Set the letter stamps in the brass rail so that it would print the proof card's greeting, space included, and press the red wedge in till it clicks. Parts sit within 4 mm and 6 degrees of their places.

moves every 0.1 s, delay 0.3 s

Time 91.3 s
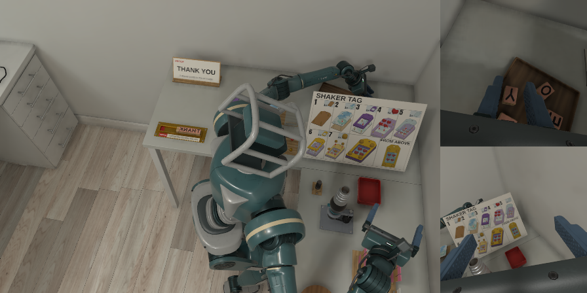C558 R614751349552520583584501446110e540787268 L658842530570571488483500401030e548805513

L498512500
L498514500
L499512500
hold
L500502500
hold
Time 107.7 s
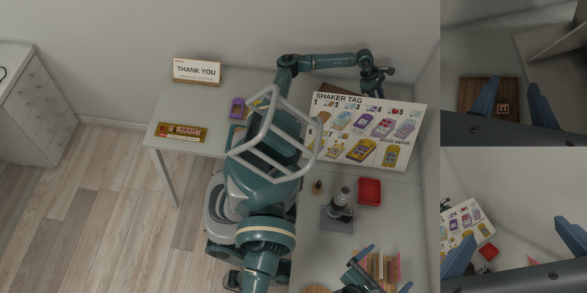C558 R602750316578520559561501420110e504787265 L656825507544585470444500417038e557787528

L503517509501468507500
L502517509501467507500
L501518508500468508500
L502518508498468508500
L501517507498468508500
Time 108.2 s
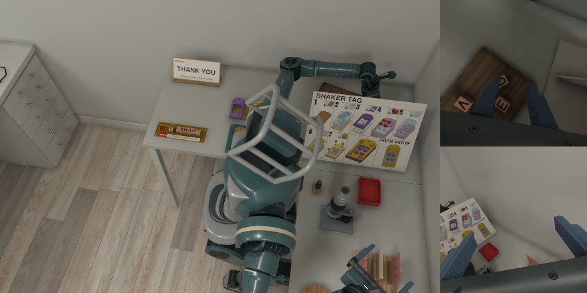C558 R602751316578520559561501420110e504787265 L658834512541591501503500400037e562792525

L501515505498473506500
L501512504498479504500
L500506503499488502500
hold
hold
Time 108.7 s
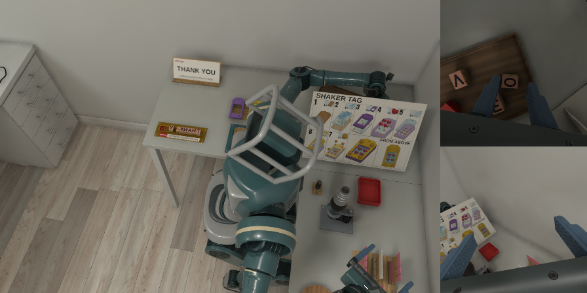C558 R602751316578520559561501420110e504787265 L659843516524596515553500415037e572799519

L500500500500500500500
L500501500500500501496
L498507500499499501500
L497512500
L498513500500499500500
L499511500
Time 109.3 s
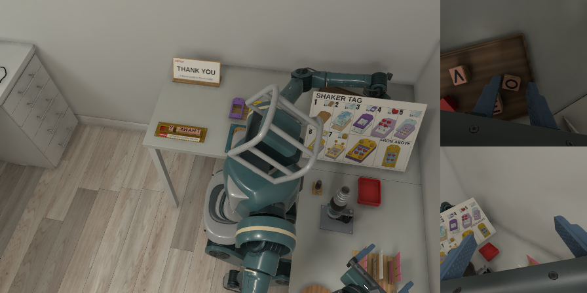C558 R602751316578520559561501420110e504787265 L658844516522596516556500417033e572799518

L500507500
L500503500
hold
L500500500500500500467
hold
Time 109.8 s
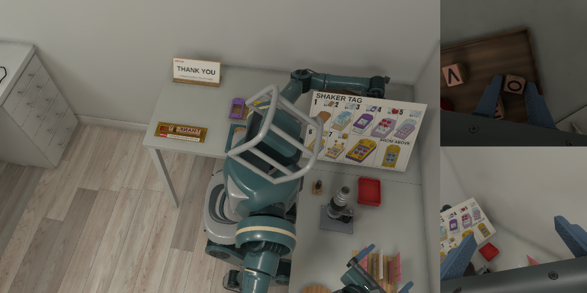C558 R602751316578520559561501420110e504787265 L658849516522596516558500418033e571801518

hold
hold
hold
hold
hold
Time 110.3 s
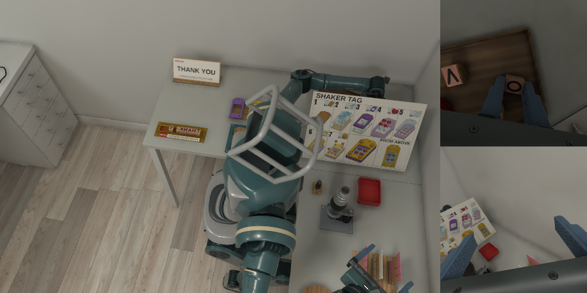C558 R602751316578520559561501420110e504787265 L658849516522596516558500418024e571801518

hold
L499499500
hold
L499500500
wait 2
L500486500
L500472500500502500500
L497466501500511500500
L494468501500521500500
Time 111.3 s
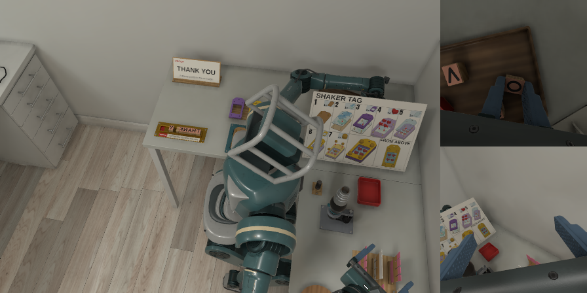C558 R602751316578520559561501420110e504787265 L657849516522596516558500418024e571800519

L492475501500527500500
L492482500500530501500
L492487501500531501500
L491488501499532500500
L490490501500532500500
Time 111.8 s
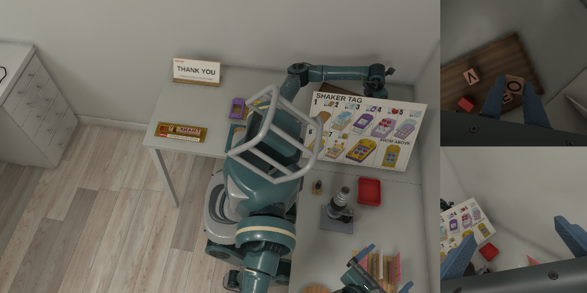C558 R602751316578520559561501420110e504787265 L654833516526596508527500404024e567793523

L490490501500531500500
L490491501500530500500
L491491501500529500500
L493493501500523501500
L495495501500515501500
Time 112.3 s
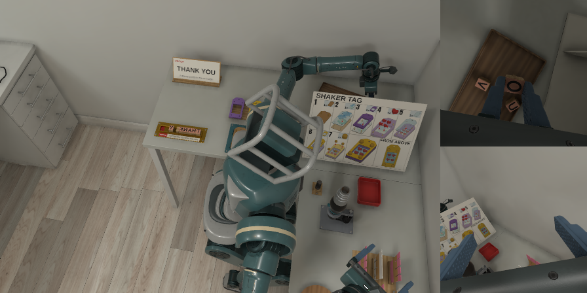C558 R602751316578520559561501420110e504787265 L649826516526596492468500405024e561788526

L497498500500508500500
L499499500
hold
hold
B498500502
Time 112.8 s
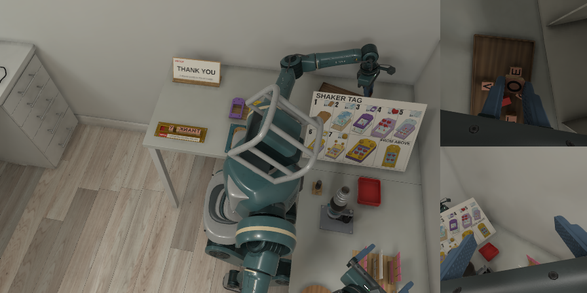C558 R602751316578520559561501420110e504787265 L646823517522596484441500420024e561787526

B495500508
B491499517
B486499526
B480499534
B476498542
B472497550
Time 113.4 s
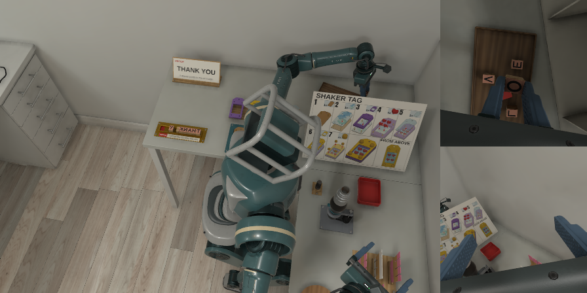C558 R602751319576520562563501423110e507787265 L639824521522596485444500417024e551787528

B469497556
B465497562
B462496567
B460496572
B459496575
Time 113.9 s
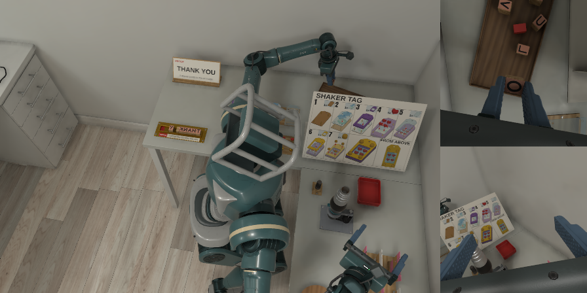C558 R601751336563520575577501436110e517787265 L600824541525596489460500408024e509787532

B457495578
B455495580
B455495581
B456495580
B457495578
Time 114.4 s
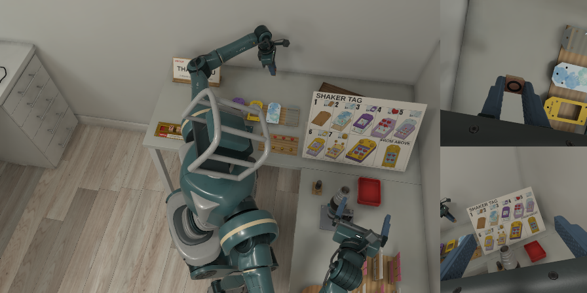C558 R592751361539520590592501460110e532787269 L532824557527596496488500401024e447787522

B458495576
B459495572
B461496568
B465497564
B468497558
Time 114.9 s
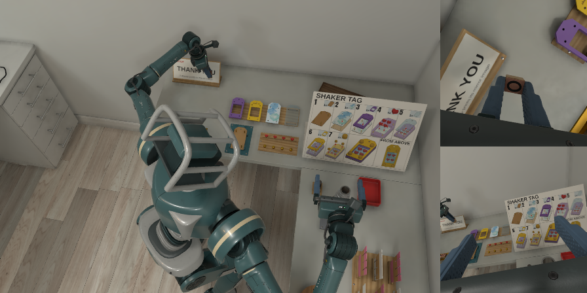C558 R575750382510520597599500489110e546787277 L460824553527596505518500402024e390787494

B472497551
B476498544
B480499536
B484499528
B489499519
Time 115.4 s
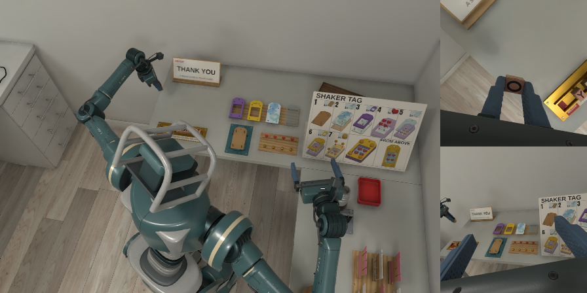C558 R559750395488520597599500512110e554787285 L409823535525596511539500408024e355787464

B494500510
hold
hold
hold
hold
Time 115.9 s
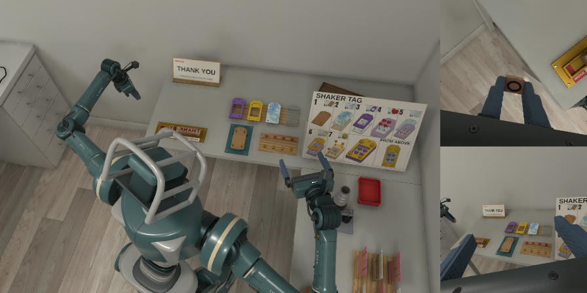C558 R553750398481520596598501520110e556787288 L391823526524596513547500412024e346787453

hold
L514504488500508500500
L529509475500517500500
L541515466500524500500
L548518461500529499500
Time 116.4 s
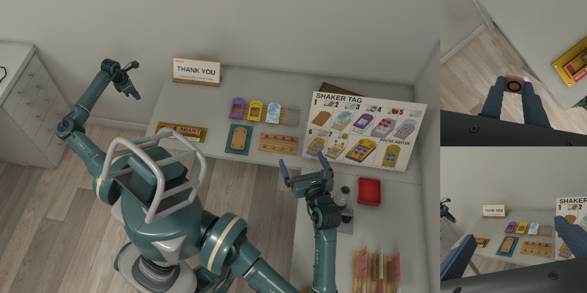C558 R553750398481520596598501520110e556787288 L394824524525596511542500409024e346787453

L549521459499530499500
L545522461499527499500
L534524470500521499500
L522523481500513499500
L511514491500506500500
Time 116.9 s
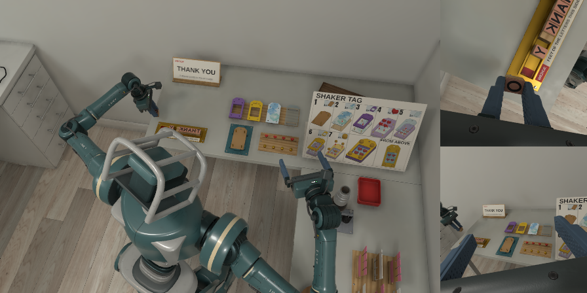C558 R553751398481520596598501520110e556787288 L419834503527596498492500400024e349793455

L503505498500502500500
hold
hold
hold
hold
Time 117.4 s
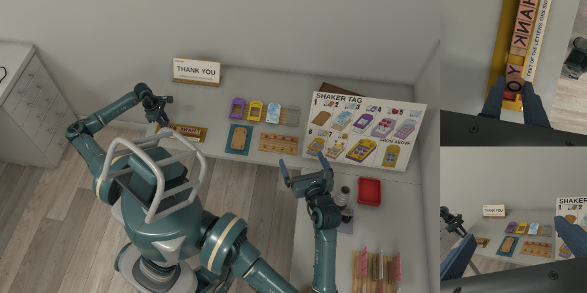C558 R553751398481520596598501520110e556787288 L424841498527596494480500402024e351796455

L500499501
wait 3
L496505501
L493510502500499500500
L495514501
L499516500
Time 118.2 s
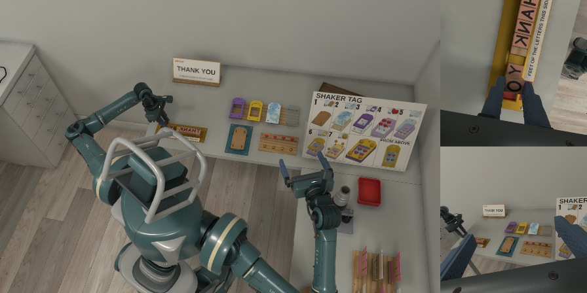C558 R553751398481520596598501520110e556787288 L424841498527596494480500402024e350796455

L505512499
L509507498
L512504498
L511502498
L506500499
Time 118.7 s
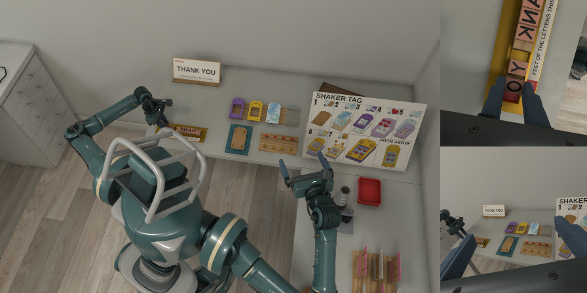C558 R553750398481520596598501520110e556787288 L424847499527596495481500402024e351798455

L502501500
hold
hold
hold
L500500500500500500510
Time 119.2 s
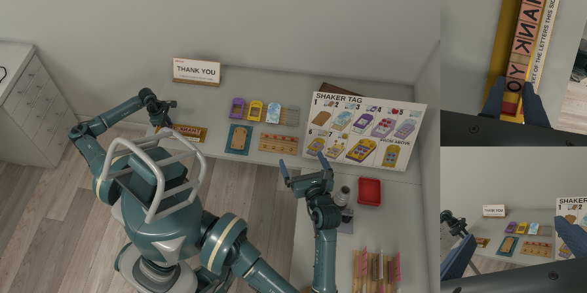C558 R553750398481520596598501520110e556787288 L427849498527596495481500402024e353800456

L500500500500500500508
hold
hold
hold
hold
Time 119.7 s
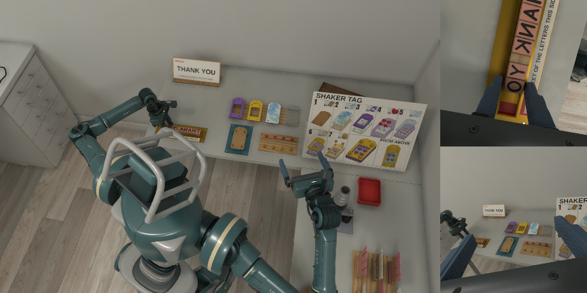C558 R553751398481520596598501520110e556787288 L427849498527596494481500402032e353800456

L499484501
L496469502500503500500
L485471507500515500500
L473481513500527500500
L466492516500533500500
L464500517500535500500
L463504517500536501500
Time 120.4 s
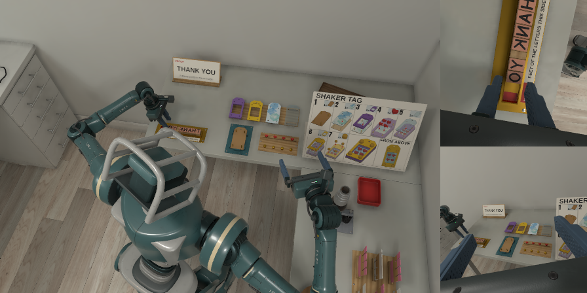C558 R553751398481520596598501520110e556787288 L423838500526596491466500406032e352796457

L463506517500536501500
L464507517500536500500
L464507517500535500500
L468507515501531501500
L475506512501525501500
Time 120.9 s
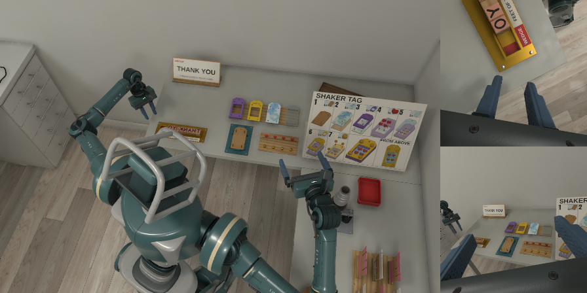C558 R553751398481520596598501520110e556787288 L403839510515596476415500447032e356795460

L486503507500514500500
hold
hold
hold
hold
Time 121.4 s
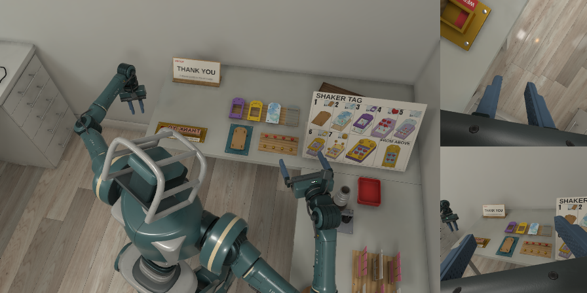C558 R553751398481520596598501520110e556787288 L390841516504596472401500488032e359795462

hold
L500501500
hold
hold
hold
B501500498
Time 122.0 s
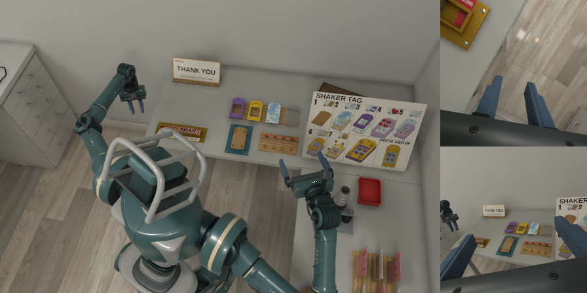C558 R553751398481520596598501520110e556787288 L390842516504596472401500488032e359795462

B505500492
L501500500 B510500483
B515500474
B519501466
B523501458
B527500450
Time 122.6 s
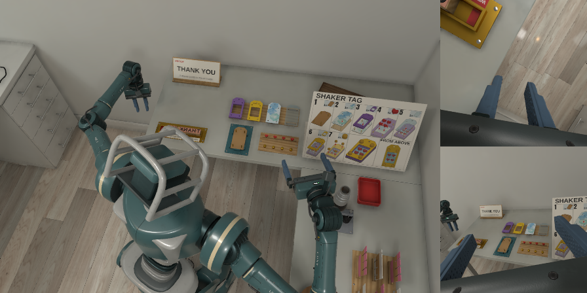C558 R557750396485520597599500515110e554787286 L400842521502596472400500492032e366795469

B532499443
B535499438
B538499433
B540499429
B542499424
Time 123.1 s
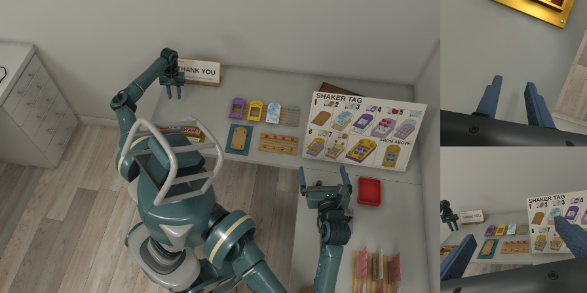C558 R571750386505520598600501495110e547787278 L442842539497596472401500512032e399795495

B543499421
B544499421
B545499420
B544499420
B543498422
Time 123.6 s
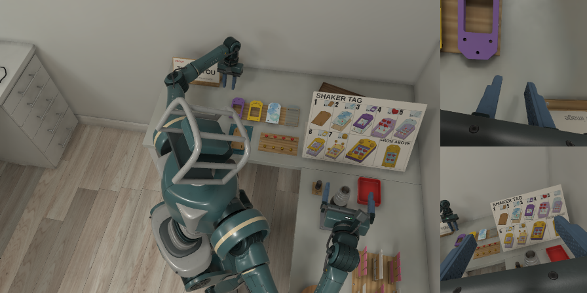C558 R588750366533520592594500466110e534787270 L509842550489596474409500541032e455795520

B542498424
B541499427
B538500432
B535500437
B531500443
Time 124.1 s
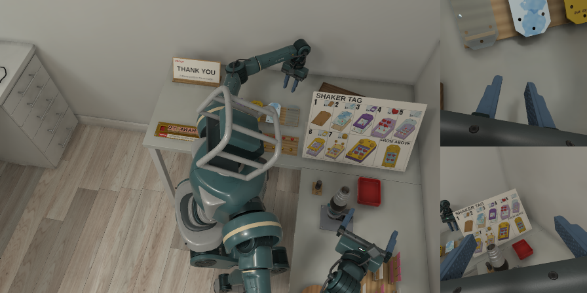C558 R599751341559520578580501440110e518787265 L578842540481596479425500566032e517795528

B528500450
B524500457
B520500465
B515500473
B510500481
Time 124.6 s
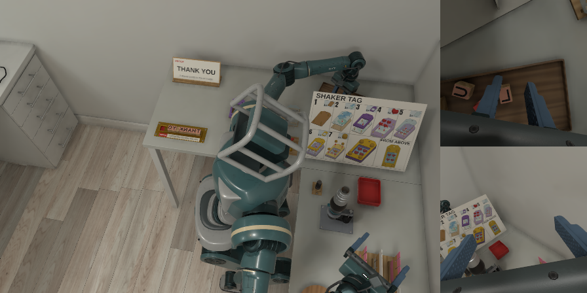C558 R602751322574520564566501425110e507787265 L623842521477596483440500580032e561795522

B505500490
hold
hold
hold
hold
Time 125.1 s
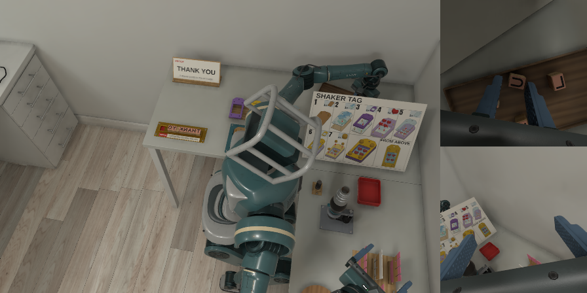C558 R601751316578520560561501421110e503787265 L635842514476596485445500584032e573795518

hold
L499505502
L498509504500501500500
L498510503
L499509501
L500509500
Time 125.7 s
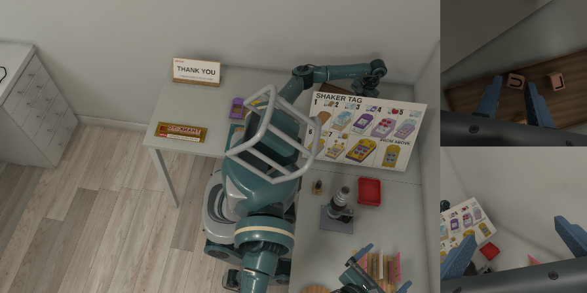C558 R601751316578520560561501421110e504787265 L634843515477596484445500584032e572795519

L500509500
L500508500
L500506500
hold
hold
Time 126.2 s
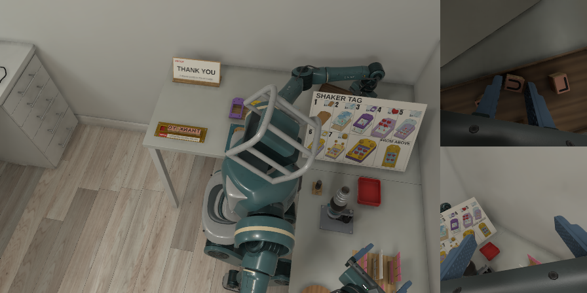C558 R601751316578520560561501421110e504787265 L634848515476596485446500584032e572797518

L500500500501500500467
hold
hold
hold
hold
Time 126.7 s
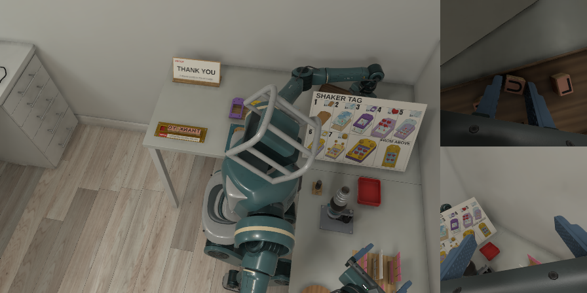C558 R601751316578520560561501421110e504787265 L634849515477596485446500584032e572797518

hold
hold
hold
hold
hold
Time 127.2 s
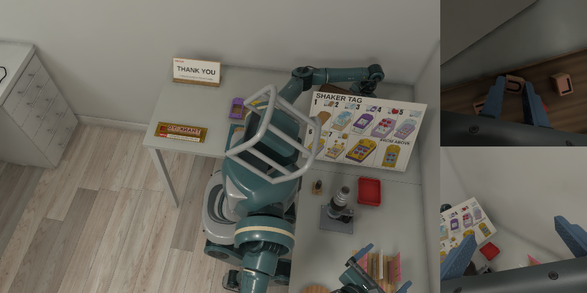C558 R601751316578520560561501421110e504787265 L634849515477596485446499584024e572797518

hold
hold
L499500500
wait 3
L500483500500499500500
L499468500500496500500
L496466501500484500500
L494473501499472500500
L493481502499466500500
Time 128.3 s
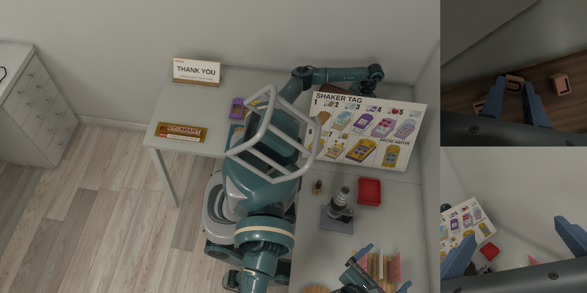C558 R601751316578520560561501421110e504787265 L634844515477596485445499583024e572795519

L492487502500465500500
L493492502500469500500
L495495502499476500500
L498498501500486500500
hold
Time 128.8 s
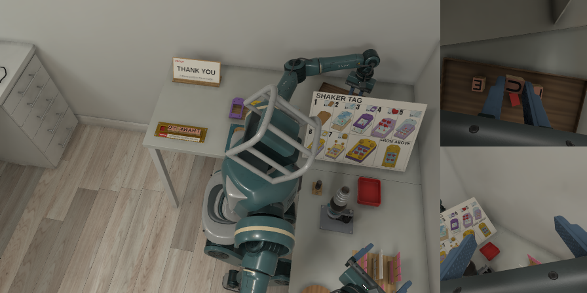C558 R601751316578520560561501421110e504787265 L630832516488596475409500542024e561789525

L500500500
hold
hold
B498500505
B494499512
B489499521
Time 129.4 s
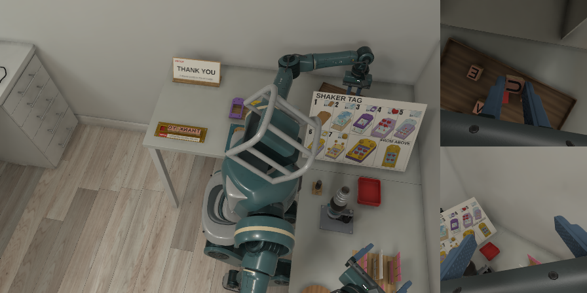C558 R601751316578520560561501421110e504787265 L629832517493596474403500526024e559787527

B485498529
B482498537
B478497544
B475496552
B471495558
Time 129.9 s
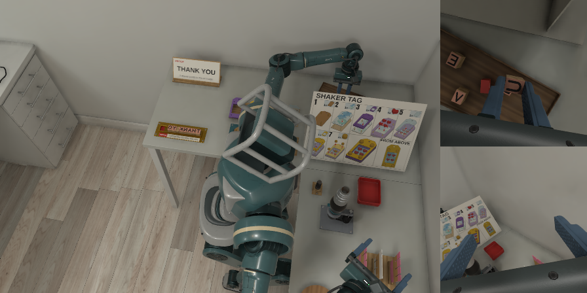C558 R602751323573520565567501425110e509787264 L615832525495596473402500519024e541787530

B469495564
B467495568
B465495572
B463494576
B461493579
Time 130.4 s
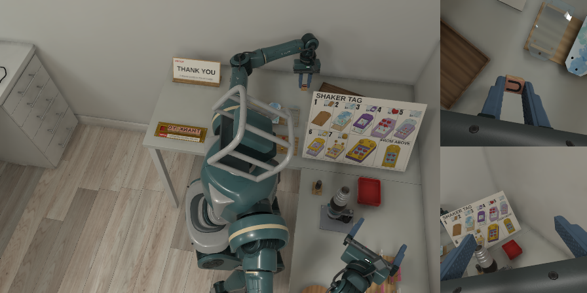C558 R601750342557520580581501442110e524787265 L570832542501596473400500497024e494787530

B461493580
B461493581
B461493580
B461493579
B462494577
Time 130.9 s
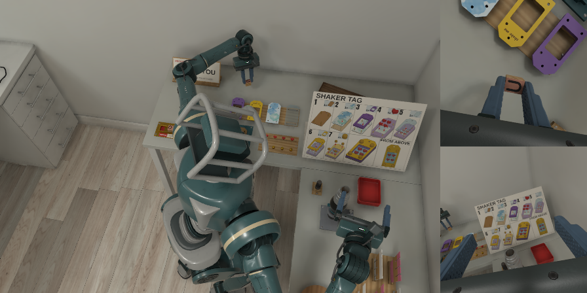C558 R592750366531520593595501469110e542787270 L503832548509596474406500467024e434787514

B464494573
B466494569
B468495565
B471496560
B474496554
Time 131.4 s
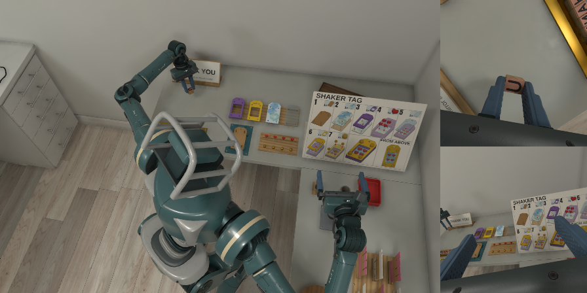C558 R577750387502520598600501498110e557787280 L439832535516596478419500441024e383787482

B477497547
B481497540
B485498532
B489499523
B493499515
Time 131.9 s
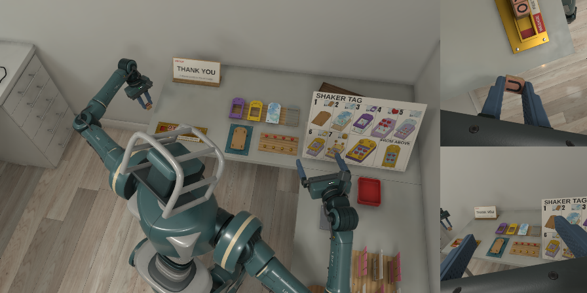C558 R563750399481520596598501519110e566787289 L397832514520596482433500425024e355787453

B496499507
hold
hold
hold
hold
